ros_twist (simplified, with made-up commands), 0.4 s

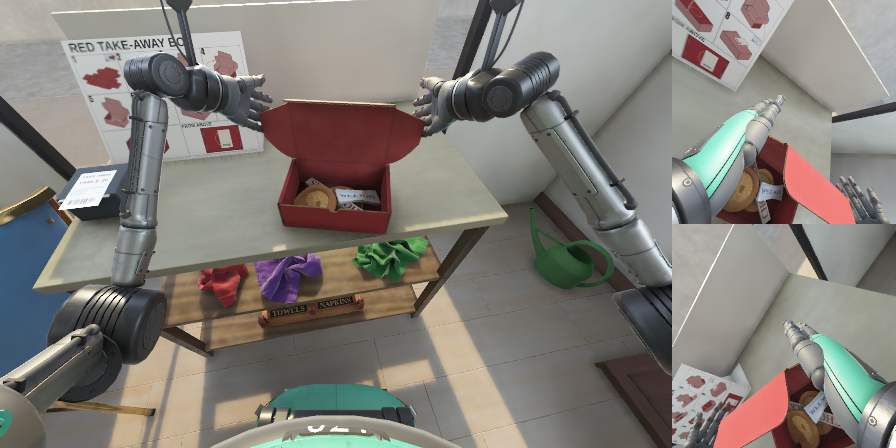R 612 -106 1051, 40 86 -32, 70 -51 -50, 30, tips 56 104 74, 26 143 97, 4 154 102, -17 146 96, -40 127 79. L 627 95 1047, 26 -92 -31, -77 -38 51, 30, tips 57 -104 74, 27 -144 97, 4 -154 102, -18 -145 97, -40 -126 81. Base. Head 0 45. Camera 135 0 1287, 62 0 -79, 0 -100 0

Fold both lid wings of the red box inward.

right_twist: {linear: {x: -0.015, y: 0.080, z: 0.000}, angular: {x: -0.01, y: 0.01, z: -0.21}}
right_gripper: {position: 0.030}
right_thumb: {thumb_x: 0.000, thumb_y: 0.000, thumb_z: 0.000}
right_index: {index_x: 0.000, index_y: 0.000, index_z: 0.000}
right_middle: {middle_x: 0.000, middle_y: 0.000, middle_z: 0.000}
right_ring: {ring_x: 0.000, ring_y: 0.000, ring_z: 0.000}
right_little: {little_x: 0.001, little_y: -0.002, little_z: 0.003}
left_twist: {linear: {x: -0.030, y: -0.079, z: 0.001}, angular: {x: 0.00, y: 0.02, z: 0.21}}
left_gripper: {position: 0.030}
left_thumb: {thumb_x: 0.000, thumb_y: 0.001, thumb_z: -0.001}
left_index: {index_x: 0.000, index_y: 0.000, index_z: 0.000}
left_middle: {middle_x: 0.000, middle_y: 0.000, middle_z: 0.000}
left_ring: {ring_x: 0.000, ring_y: -0.001, ring_z: -0.003}
left_little: {little_x: -0.002, little_y: -0.004, little_z: -0.005}
cmd_vel: {linear: {x: 0.000, y: 0.000}, angular: {z: 0.000}}
head: {pan: 0.00, tilt: 0.00}
